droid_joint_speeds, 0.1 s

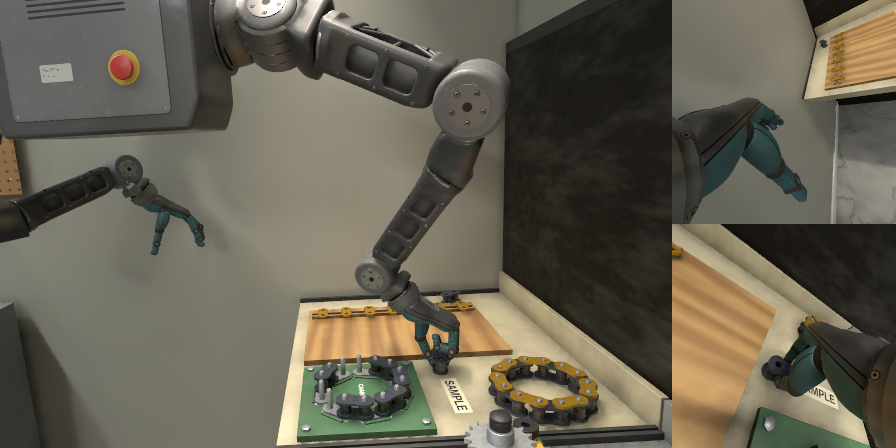R joints -32 68 -39 107 1 -73 155, 139 -504 21, 0 -4 -100, 3 -100 4, 1, tips 15 35 123, 16 59 124, 7 44 69, -10 41 61. L joints -17 21 -17 130 27 -72 -17, 352 121 209, -1 -1 -100, -71 71 0, 96, tips 15 12 123, 21 -106 124, 4 -106 125, -13 -107 122. Torso joints 607. Base. Camera -713 -439 456, 97 14 -18, 14 -99 -5

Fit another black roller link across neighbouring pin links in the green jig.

[-0.28, 0.54, 0.15, 0.56, 0.23, -0.15, 0.27, 1.00, 0.000, 0.015, 0.001, 0.001, -0.013, -0.004, 0.001, 0.000, -0.010, 0.000, 0.005, -0.016, 0.00, 0.00, 0.00, 0.00, 0.00, 0.00, 0.00, 0.00, 0.000, 0.000, 0.000, 0.000, 0.000, 0.000, 0.000, 0.000, 0.000, 0.000, 0.000, 0.000, 0.000, 0.000, 0.000, 0.00]
